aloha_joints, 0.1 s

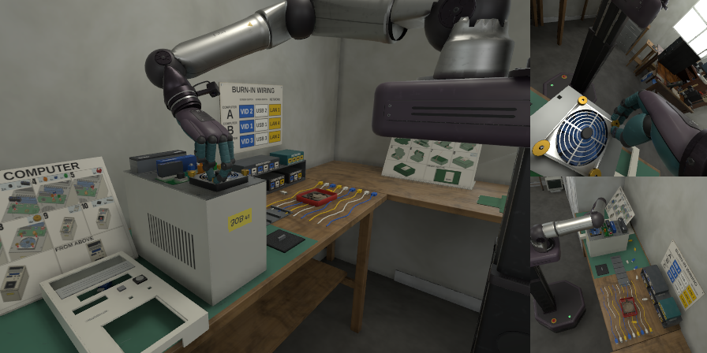R joints 4 79 64 79 139 -86 58, 409 253 272, 0 -1 -100, -100 -5 0, 8, tips 14 34 124, 24 56 124, 6 57 125, -10 43 56, -22 42 51. Torso joints 895. Base. Camera -26 614 422, 63 -73 -26, -76 -65 0
[0.078, 1.387, 1.124, 1.382, 2.434, -1.499, 1.019, 0.08, 0.014, 0.034, 0.124, 0.024, 0.056, 0.124, 0.006, 0.057, 0.125, -0.010, 0.043, 0.056, -0.022, 0.042, 0.051, 0.895, 0.000, 0.000, 0.000]

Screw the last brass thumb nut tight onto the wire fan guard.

[0.121, 1.383, 1.125, 1.412, 2.464, -1.422, 1.110, 0.00, 0.019, 0.048, 0.119, 0.022, 0.052, 0.123, 0.006, 0.051, 0.122, -0.010, 0.044, 0.056, -0.021, 0.041, 0.052, 0.895, 0.000, 0.000, 0.000]
